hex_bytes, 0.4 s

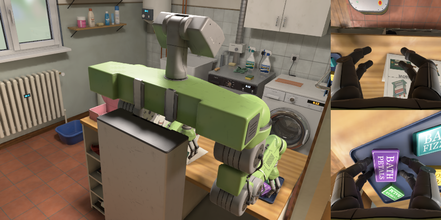R 508 871 983, 0 100 1, -57 -1 82, 66, tips 18 -40 147, 18 42 147, -18 42 147, -18 -42 147. L 131 779 1139, 0 100 0, -78 0 63, 65, tips 18 41 147, 18 -41 147, -18 -40 146, -18 41 147. Base. Camera 1739, 2 43 90, 100 -4 0

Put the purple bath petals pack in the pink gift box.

7FD801804800800800B6480087D7F180078A7EF8007727EF80087F7EE8008008008008008007AA800800800800800800800800800800800800800800800
